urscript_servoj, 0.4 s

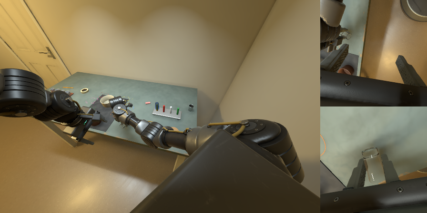R joints 44 -9 -16 56 25 -101 59, 649 -131 43, 0 1 -100, -91 -41 -1, 32. L joints 124 5 -126 108 -37 15 -131, 498 10 269, 10 -23 -97, -55 80 -24, 97. Torso joints 786. Camera 115 -50 685, 57 -44 -70, -61 -79 0
servoj([0.7644, -0.1552, -0.2721, 0.9853, 0.4296, -1.7707, 1.0288]) # right
rq_move(181) # right
servoj([2.1626, 0.0869, -2.2006, 1.8795, -0.6494, 0.2572, -2.2935]) # left
rq_move(30) # left
set_torso([0.786])

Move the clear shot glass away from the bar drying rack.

servoj([0.7619, -0.1530, -0.2966, 0.9706, 0.4354, -1.7543, 1.0470]) # right
rq_move(199) # right
